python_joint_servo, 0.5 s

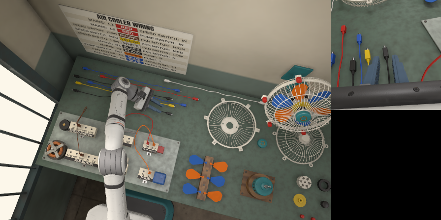R joints -15 50 67 -51 93 -55, 689 -8 45, -12 -83 -54, -99 14 -1, 22. Torso joints 353. Base. Camera 359 -116 1255, 26 6 -96, 24 -97 0
arm.servo_j([-0.266, 0.878, 1.166, -0.887, 1.623, -0.952])
arm.gripper.move(0.022)
torso.move(0.353)
base.move(0.000, 0.000, 0.000)

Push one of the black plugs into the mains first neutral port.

arm.servo_j([-0.254, 0.861, 1.218, -0.907, 1.576, -0.946])
